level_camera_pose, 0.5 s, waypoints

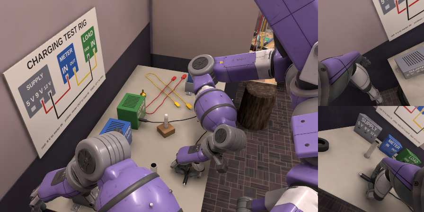R 91 736 538, 0 100 0, -95 0 32, 7, tips 17 31 107, 18 62 108, 7 43 74, -10 40 66. L -194 539 319, 0 100 0, 99 0 -12, 96, tips 15 12 123, 21 -106 124, 4 -106 125, -13 -107 122. Base. Camera 732, 0 64 77, 100 0 0
R523684384500600500405500532007t500500500i500500500m500500500r500500500 L452635330500600500599500488096t500500500i500500500m500500500r500500500 B500500500

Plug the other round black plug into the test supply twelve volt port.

R523684384500600500405500532000t500505500i501491501m500501500r500500499
